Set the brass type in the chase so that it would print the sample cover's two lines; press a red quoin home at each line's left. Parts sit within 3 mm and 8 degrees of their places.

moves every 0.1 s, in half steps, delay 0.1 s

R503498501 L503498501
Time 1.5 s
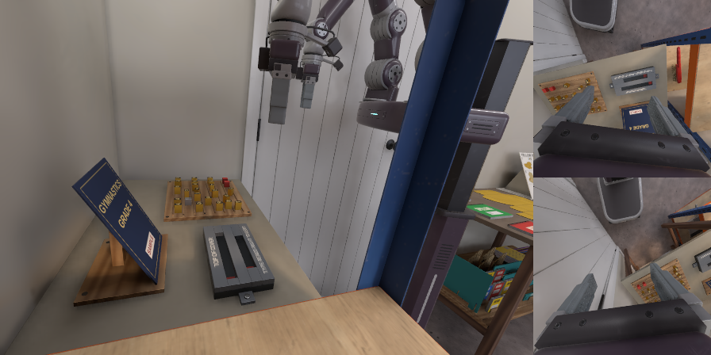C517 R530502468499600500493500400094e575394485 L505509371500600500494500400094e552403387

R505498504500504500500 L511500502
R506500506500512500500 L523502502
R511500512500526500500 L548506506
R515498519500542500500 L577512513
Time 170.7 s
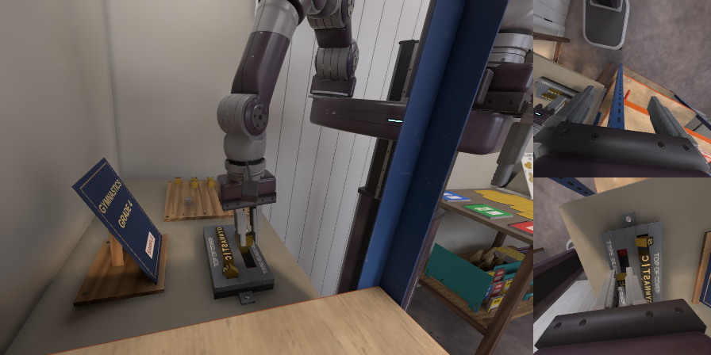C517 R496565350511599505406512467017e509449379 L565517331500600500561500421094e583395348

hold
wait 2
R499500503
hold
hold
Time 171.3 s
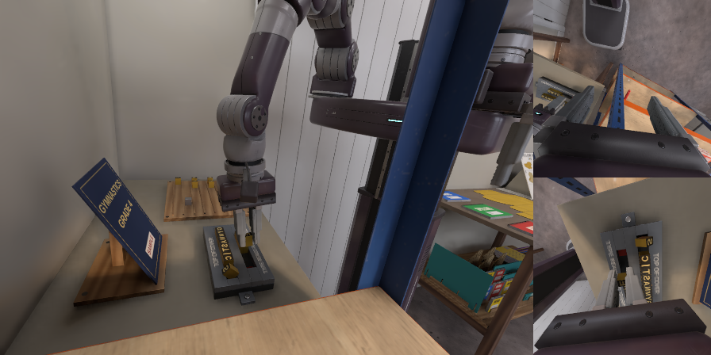C517 R496565350511599504406512467017e508449379 L565517331500600500561500421094e583395348

hold
R501500504
R501504504
R501508504
R501508502
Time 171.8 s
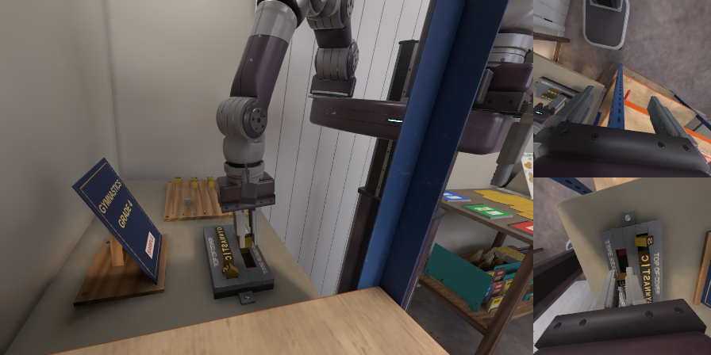C517 R496566350511599504406512467017e508450379 L565517331500600500561500421094e583395348

R501508502
R502508503
R501508504
R499506503
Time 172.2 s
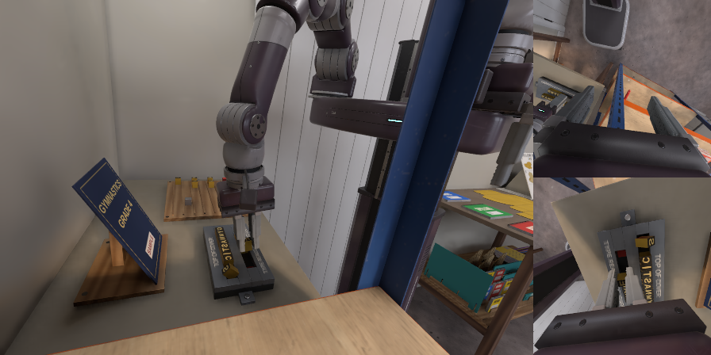C517 R496568351511599504406512467017e508452379 L565517331500600500561500421094e583395348

R498504501
R497502499
R496500501
R496500501499500503500
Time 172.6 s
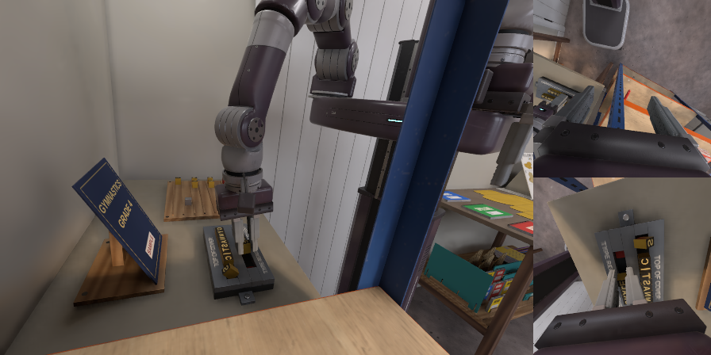C517 R495569350511599504406512467017e508453379 L565517331500600500561500421094e583395348

R498502501497500507500
R499504503495500513500
R499506503493500514500
R499504503493500512500
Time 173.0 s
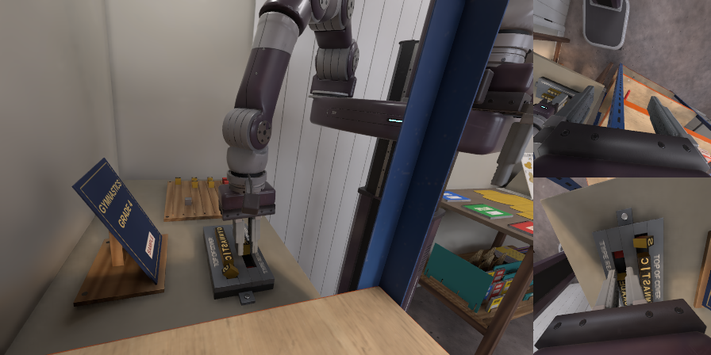C517 R495571351505600502406505467017e509453379 L565517331500600500561500421094e583395348

R501504504497500509500
hold
R499500503
hold
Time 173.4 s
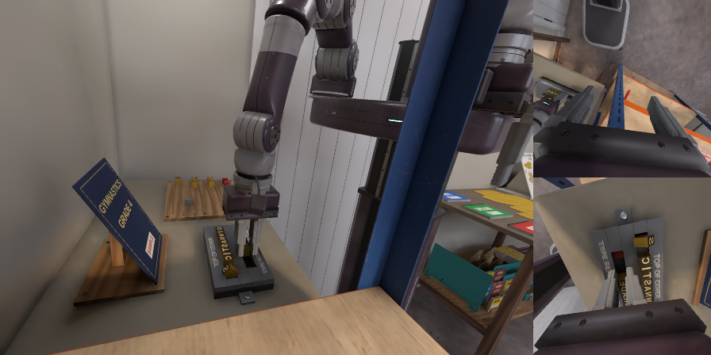C517 R495572351500600500406500467017e511452378 L565517331500600500561500421094e583395348

hold
R501498502500500500510
R501498502500500500506
hold
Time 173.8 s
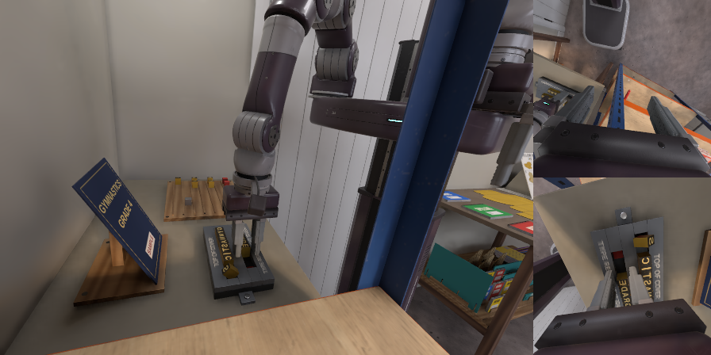C517 R495572351500600500406500467026e511452378 L565517331500600500561500421094e583395348

hold
R501496504
R499484503
R499470503
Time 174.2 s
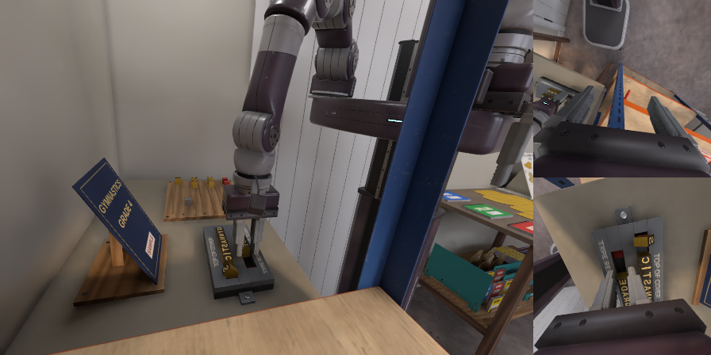C517 R495571351500600500406500467023e511452378 L565517331500600500561500421094e583395348

R496462508
R488460518500500500505
R471474536
R454490557
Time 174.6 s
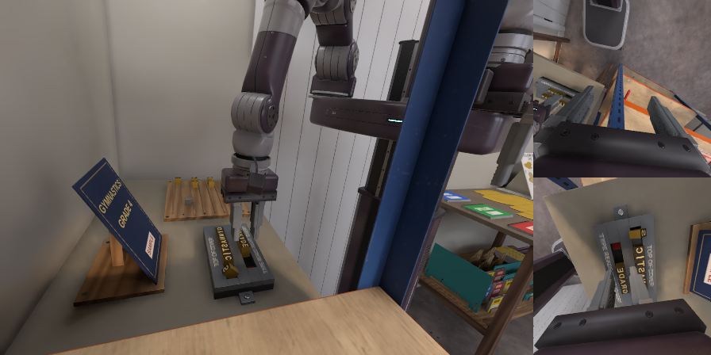C517 R493563354500600500406500467028e510445381 L565517331500600500561500421094e583395348

R437498579
R425498592
R421498597500502500500
R419498598
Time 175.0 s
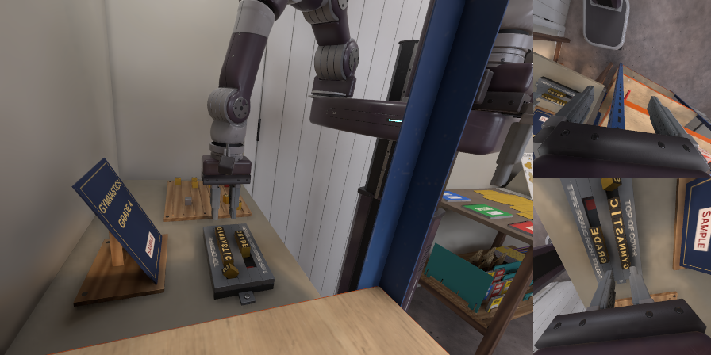C517 R478563371500600500406500467028e500442390 L565517331500600500561500421094e583395348

R419500598
R420500595
R424498590501502502500
R430500586
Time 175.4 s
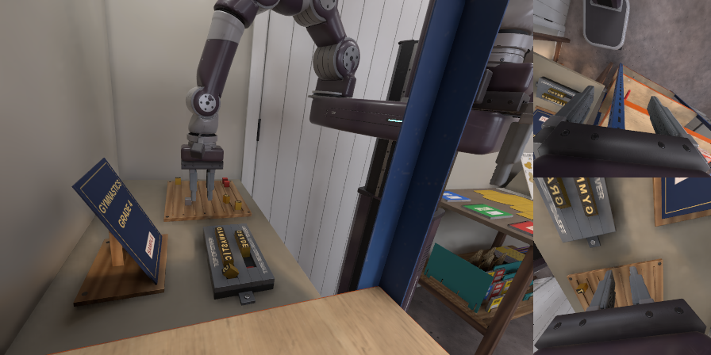C517 R460563392500600499405500468028e487442405 L565517331500600500561500421094e583395348

R447504567
R464508546
R480508523
R493506507
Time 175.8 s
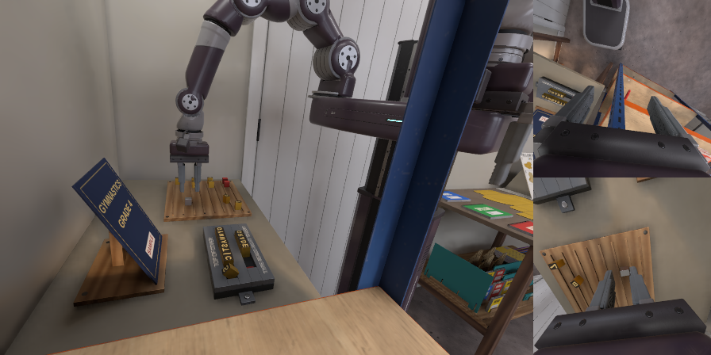C517 R449565406500600499405500468028e480445417 L564517332500600500561500421094e583395348

hold
R501500502
hold
R503498501
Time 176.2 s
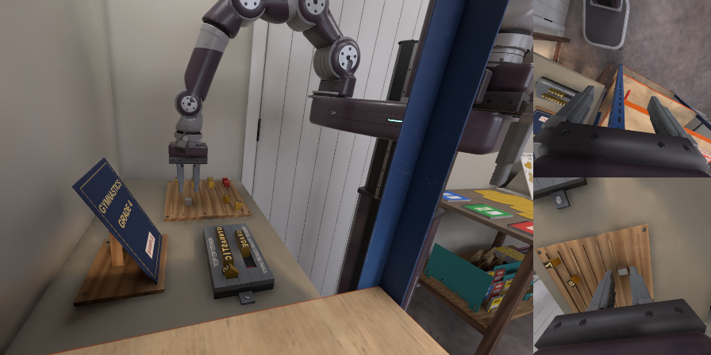C517 R449565406500600500405500468028e479446417 L565517331500600500561500421094e583395348

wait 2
R502498499
hold
R502498499
hold
R503498501
hold
R503504501500502500500
R502516499
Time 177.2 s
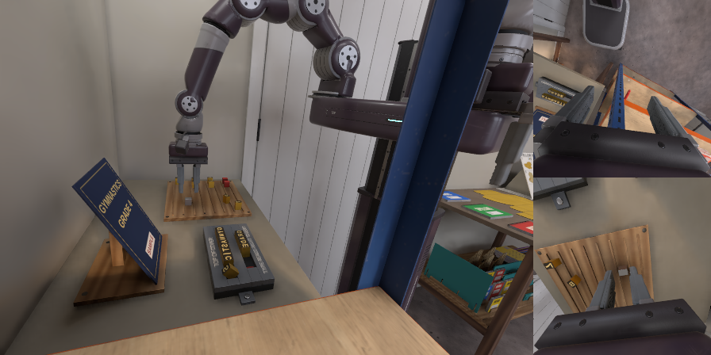C517 R449565406500600500405500468028e480446417 L564517331500600500561500421094e583395348

R502524499500502500500
R502528499
R502524499
R503516501
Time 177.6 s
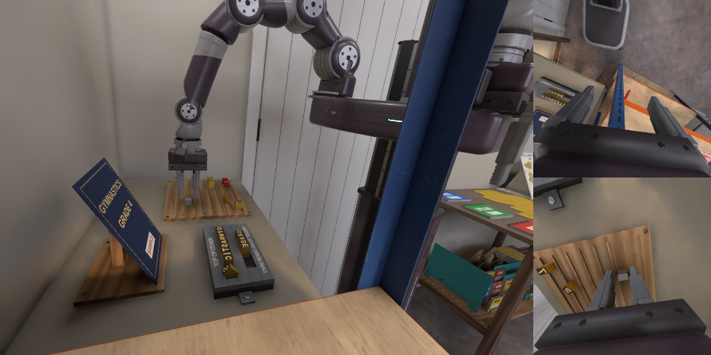C517 R449570405500600500405500470028e478451416 L564517331500600500561500421094e583395348

R501510502
R501504502
hold
hold
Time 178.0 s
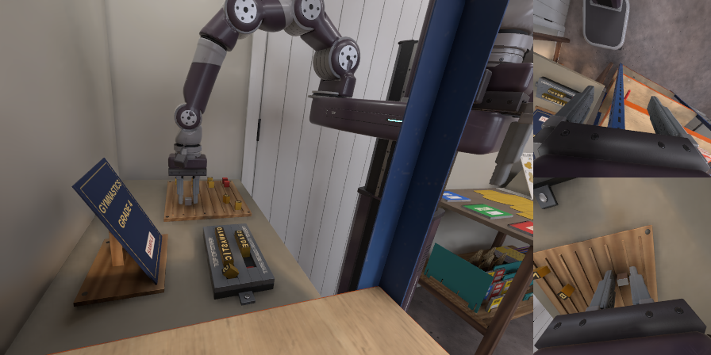C517 R449573405500600500405500470028e478453416 L565517331500600500561500421094e583395348

R503498501500500500482
hold
hold
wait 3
R503486501
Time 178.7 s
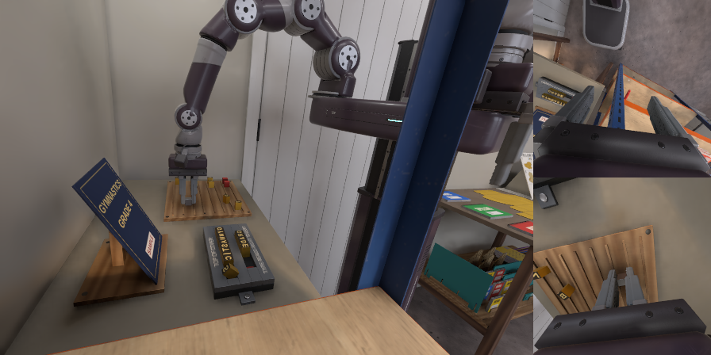C517 R449573405500600500405500470017e478453416 L564517331500600500561500421094e583395348

R503470501
R502458499
R505454497
R516464484501500497500
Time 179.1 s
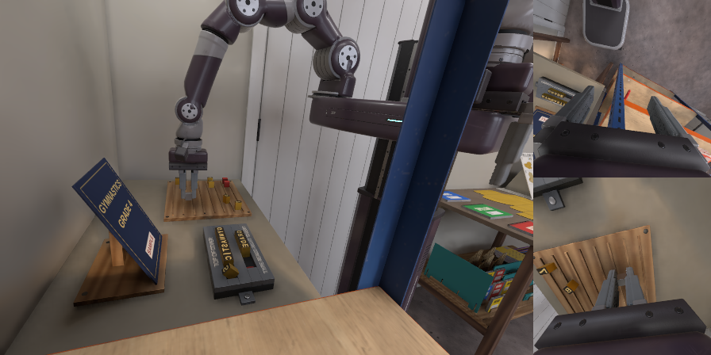C517 R449568405500600500405500470017e479448416 L564517331500600500561500421094e583395348

R531478467
R548488443502500496500
R562494424502498496500
R574498414501498494500
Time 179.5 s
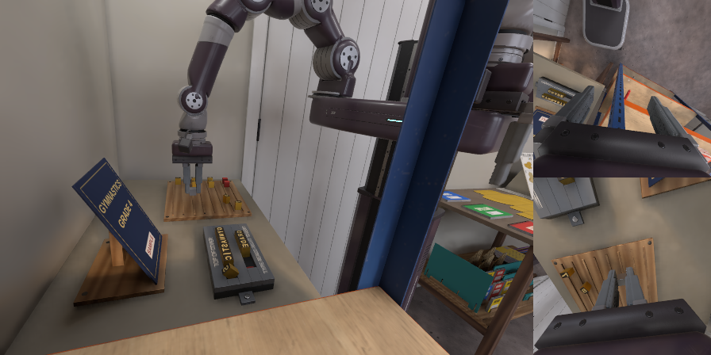C517 R456563398502600501405502470017e483443411 L564517332500600500561500421094e583395348

R580498407501498494500
R581498406501498494500
R581498406500498493500
R580498407500498493500
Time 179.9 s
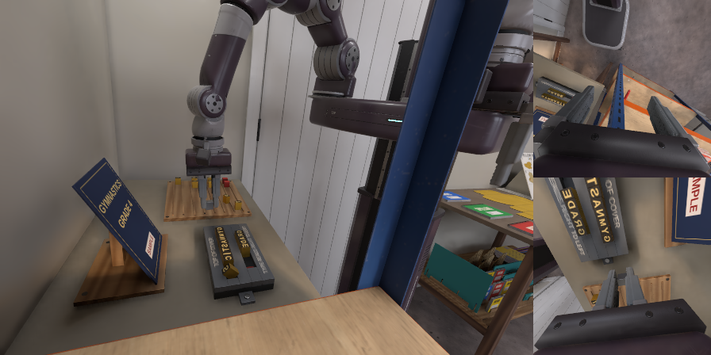C517 R472562377505600503405505468017e493443396 L565517331500600500561500421094e583395348

R579500406500498493500
R575500411
R567500421499500496500
R552506441499500496500
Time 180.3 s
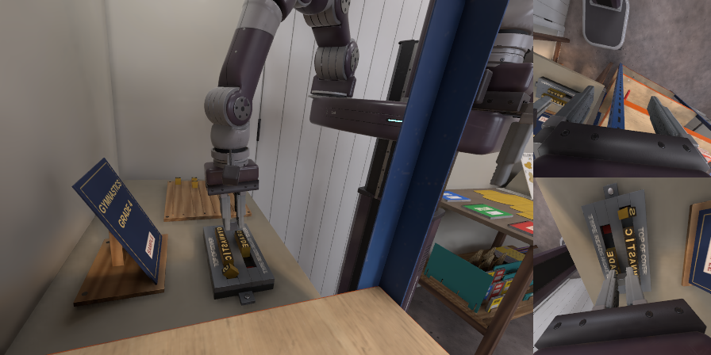C517 R489563357509600504406510467017e505446383 L565517331500600500561500421094e583395348

R535512462499498496500
R515510480498500497500
R504508495
hold
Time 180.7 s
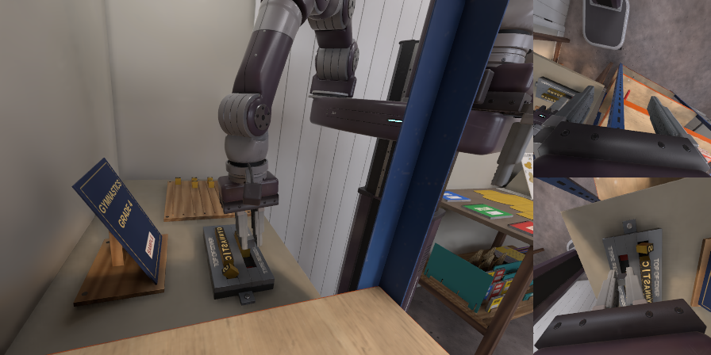C517 R497565347512599505406513467017e509450378 L565517331500600500561500421094e583395348

hold
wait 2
R501498502
hold
hold
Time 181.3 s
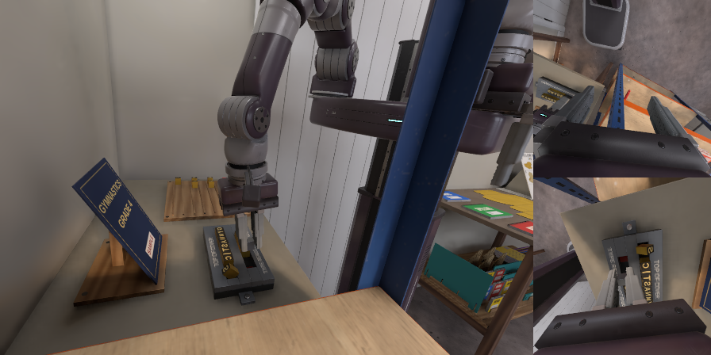C517 R497565347512599504406512467017e509450378 L565517331500600500561500421094e583395348

R501498504
hold
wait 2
R501502502
R499506503
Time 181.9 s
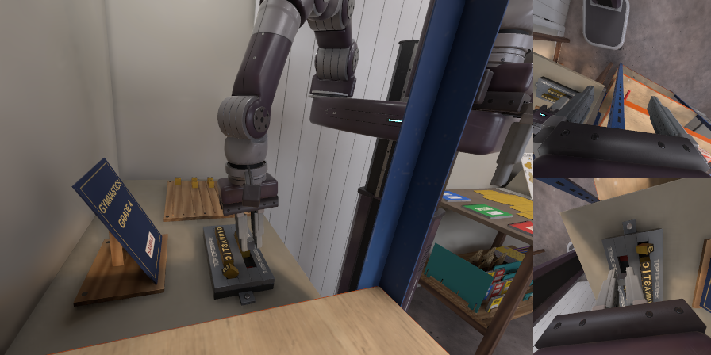C517 R497565347512599504406512467017e509450378 L565517331500600500561500421094e583395348

R499508503
R499508503
R501510502
R501508502
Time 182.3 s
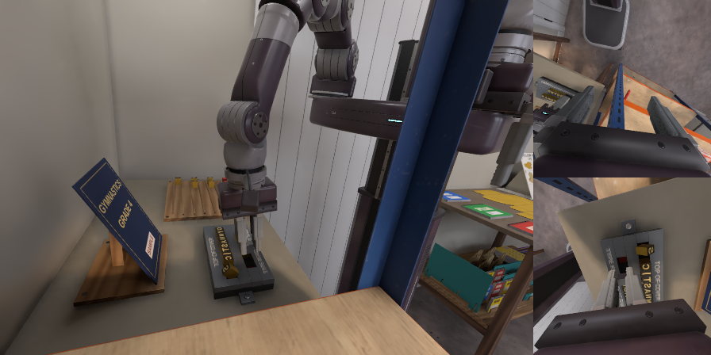C517 R497567347512599504406513467017e509452378 L565517331500600500561500421094e583395348

R499506503
R499506503
R499506503
R498502501
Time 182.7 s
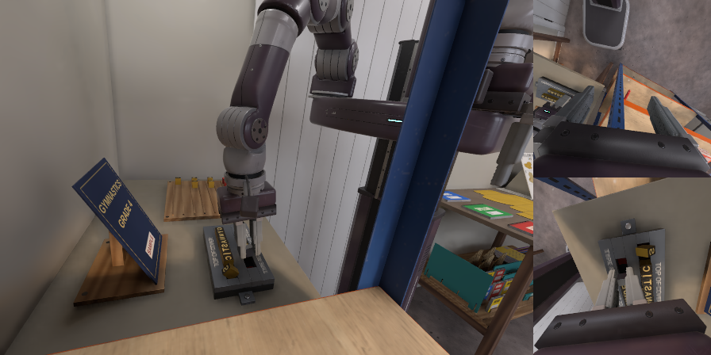C517 R497570347512599504406513467017e509454377 L565517331500600500561500421094e583395348

R496500501498498501500
R496500501499498503500
R497502499497500507500
R498504501496500512500
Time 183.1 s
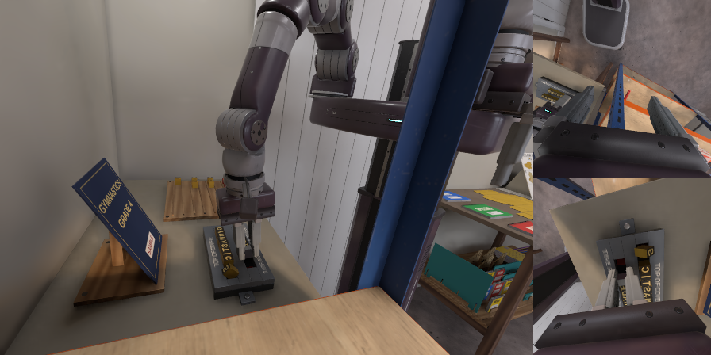C517 R496570347511599504407511466017e509455377 L565517331500600500561500421094e583395348

R499506503495500513500
R499506503495500513500
R499504503495500511500
R501502504
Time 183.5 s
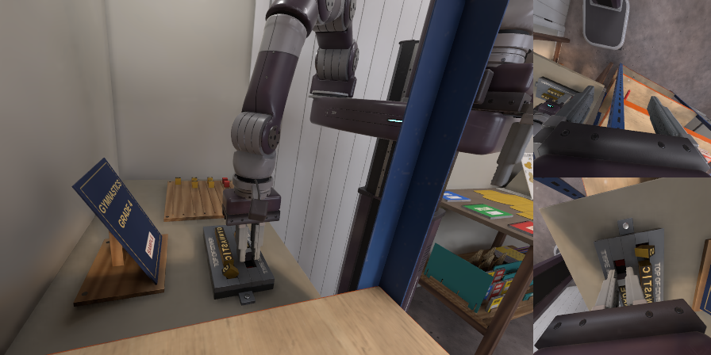C517 R496572348501600501406501466017e511454377 L565517331500600500561500421094e583395348

hold
hold
R499498503
hold
hold
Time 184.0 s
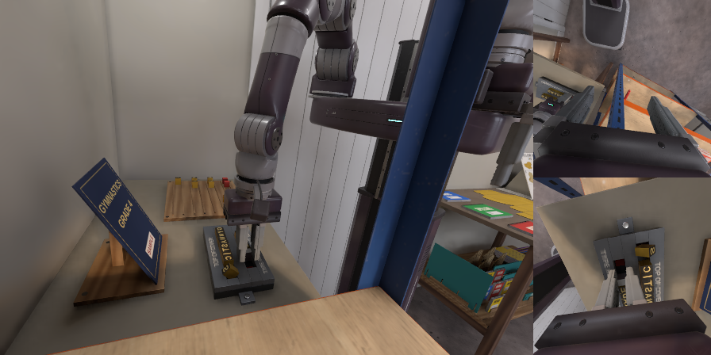C517 R496572348500600500406500466017e512453377 L565517331500600500561500421094e583395348

R499498503500500500510
R499498503500500500506
hold
R501498502
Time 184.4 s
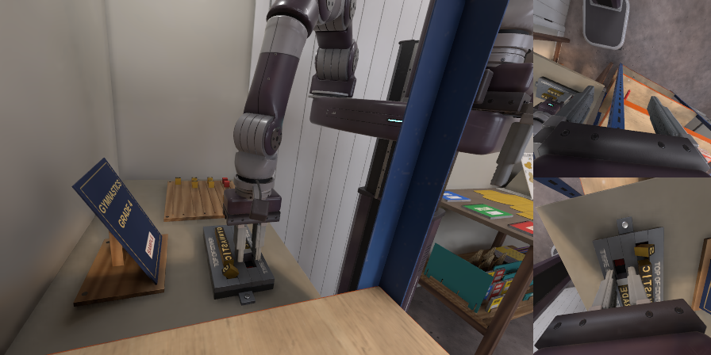C517 R496572348500600500406500466023e511453377 L565517331500600500561500421094e583395348

hold
R501486502
R499470503
R498460508
R495458521500500500505
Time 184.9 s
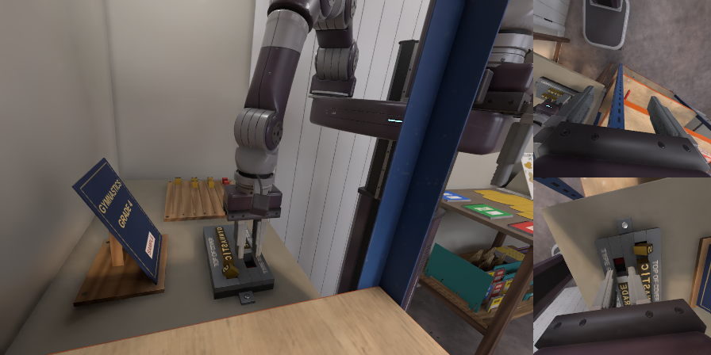C517 R496569348500600500406500466023e512451378 L565517331500600500561500421094e583395348

R486470543
R474488568
R462498591
R456500610
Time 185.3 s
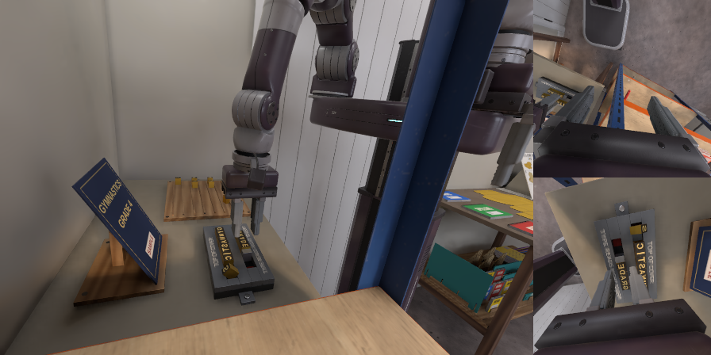C517 R493563357500600499406500466028e509443383 L565517331500600500561500421094e583395348

R454498618
R455498620
R454500618
R453500616e453496580
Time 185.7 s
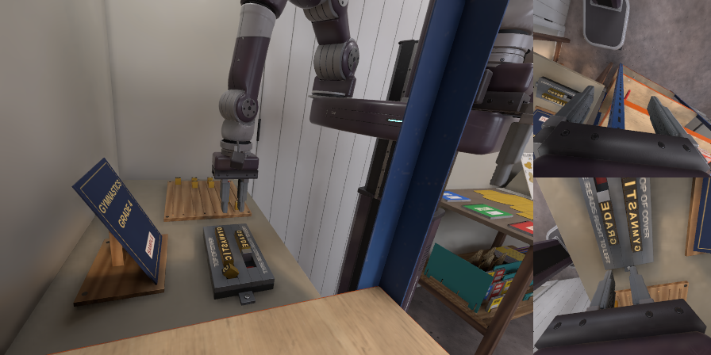C517 R483563381500600499406500466028e498439396 L565517331500600500561500421094e583395348

R454500618e456498585 Le500500500
R454498621e457498587
R453498619e460500590
R454500618502500499500e465504591
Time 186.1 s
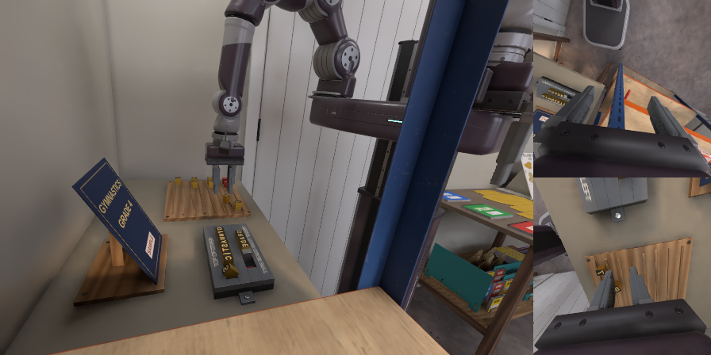C517 R471563410500600499406500466028e486438419 L565517331500600500561500421094e583395348

R451500617
R454500618
R455498612
R458500606
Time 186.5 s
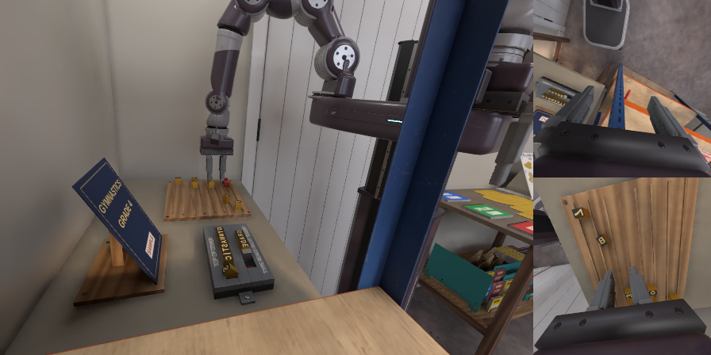C517 R462563433501600499406500466028e481439435 L564517331500600500561500421094e583395348

R467504583
R477508559
R488508532
R496506512
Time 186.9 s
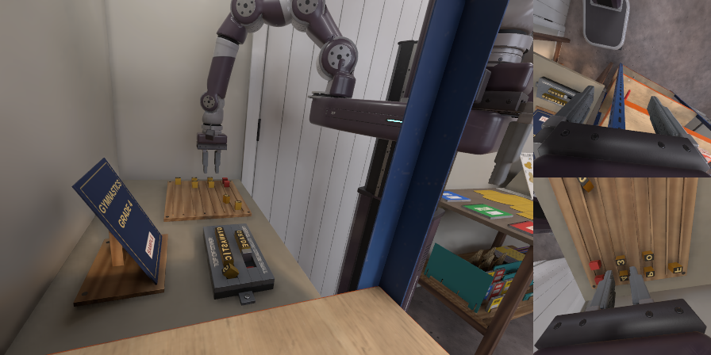C517 R455564451501600499406501466028e479442448 L564517332500600500561500421094e583395348

R499502503501500502500
hold
hold
hold
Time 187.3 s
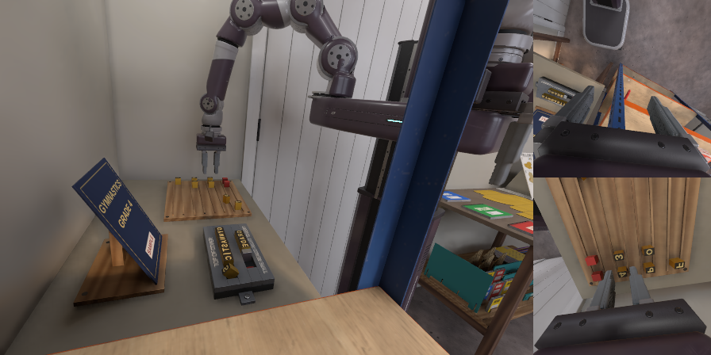C517 R454565453500600500406500466028e478443450 L564517331500600500561500421094e583395348

hold
hold
R503498498
hold
hold
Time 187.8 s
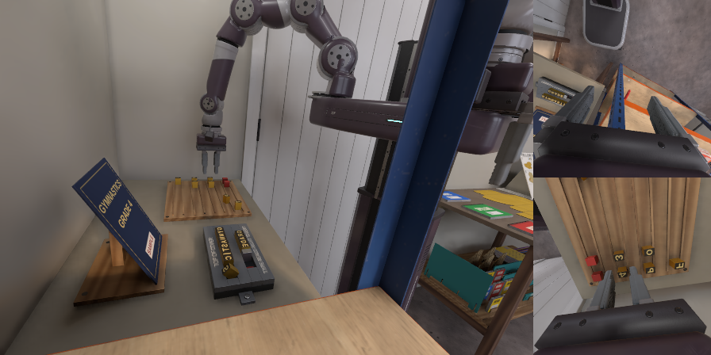C517 R454565453500600500406500466028e478443449 L564517331500600500561500421094e583395348

hold
R503508501
R503518501
R501522502
R501520502
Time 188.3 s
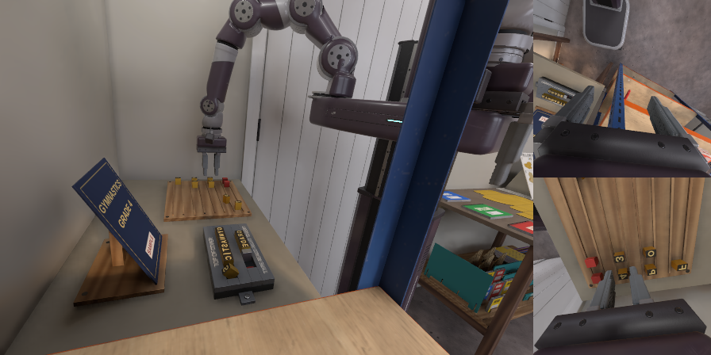C517 R454568453500600500406500466028e478445449 L564517331500600500561500421094e583395348

R502516499
R502512499
R503506501
hold
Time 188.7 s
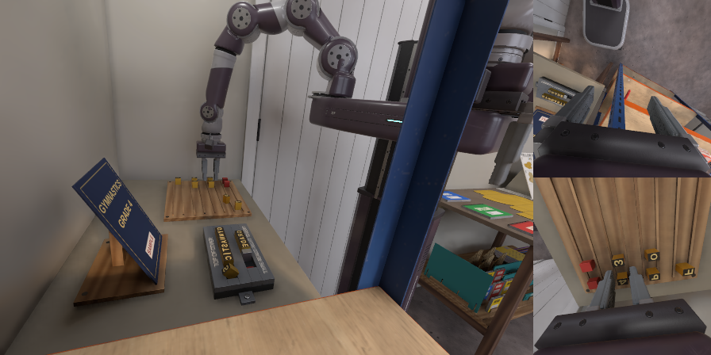C517 R454572453500600500406500466028e477449450 L564517331500600500561500421094e583395348

hold
R502498499500500500482
hold
hold
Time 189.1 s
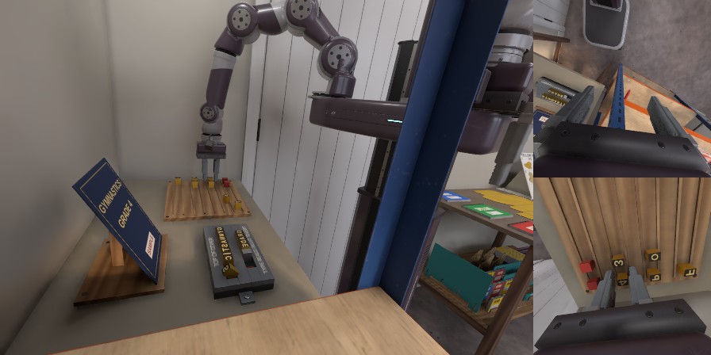C517 R454572453500600500406500466017e477449450 L564517331500600500561500421094e583395348

R503498501
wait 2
R503486501
R503472501
R502460499
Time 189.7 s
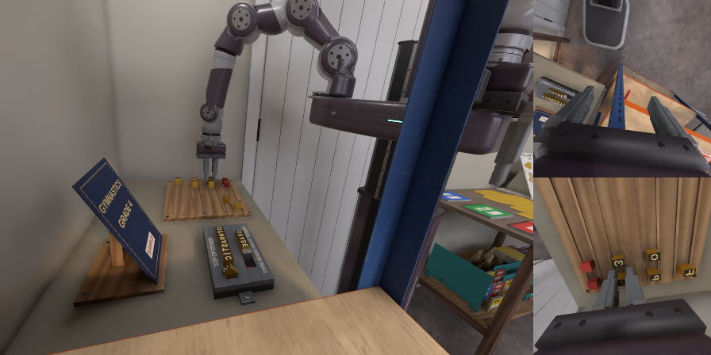C517 R454571453500600500406500466017e477448450 L564517331500600500561500421094e583395348

R506454494
R511464478
R520478458
R531490431501500497500
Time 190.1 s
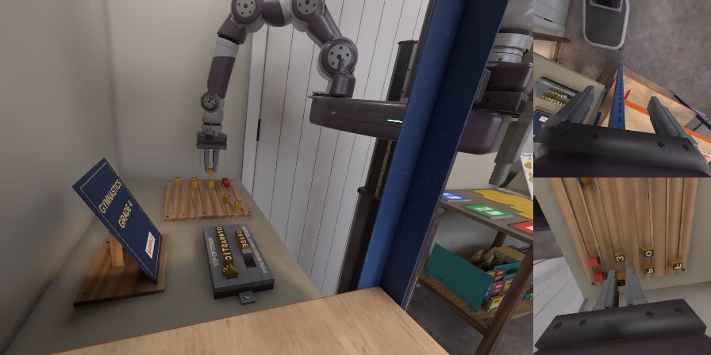C517 R455563451500600500406500466017e479441448 L564517332500600500561500421094e583395348

R539496408501500497500
R546498394501500497500
R550498389499500496500
R551498386499500496500
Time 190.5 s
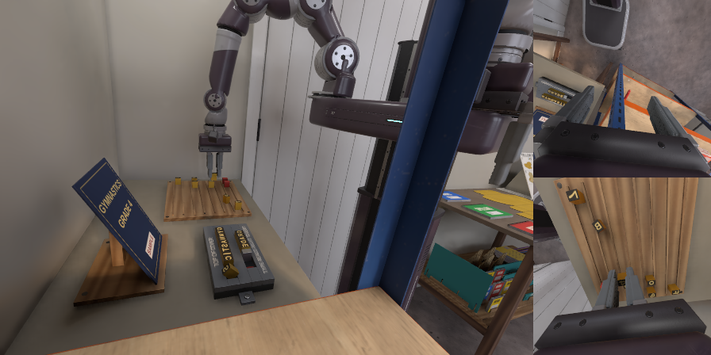C517 R462562432502600502406502467017e482438433 L564517331500600500561500421094e583395348

R551498386499500496500
R551498386499500496500
R550498384499500496500
R549498383499500496500
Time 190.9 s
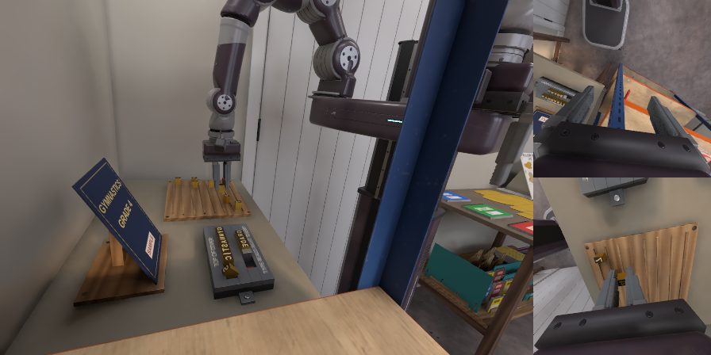C517 R473562407505600503406505467017e488438413 L564517331500600500561500421094e583395348

R550498384
R548498385498500497500
R551500386499500496500
R550500384499500496500
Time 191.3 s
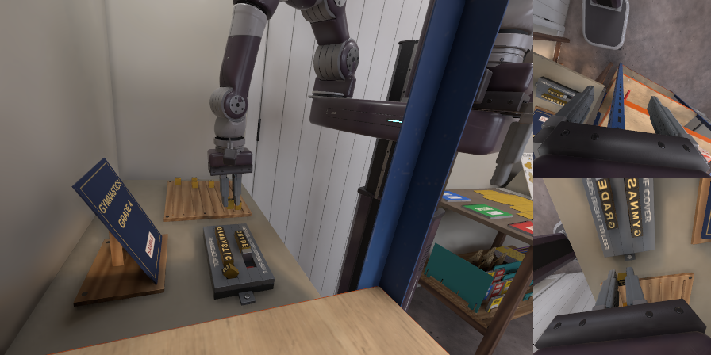C517 R483562381507600504406508467017e497440396 L565517331500600500561500421094e583395348

R548498385499500496500
R544498390498500494500
R542500402
R533506427
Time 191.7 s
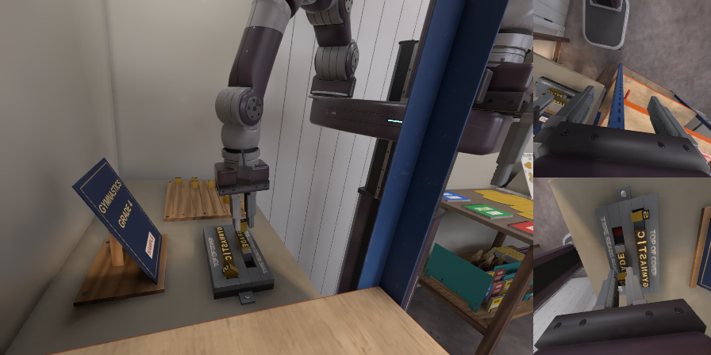C517 R493562356510599505406511467017e507445382 L565517331500600500561500421094e583395348

R521512452499500498500
R509512474
R502508492
hold
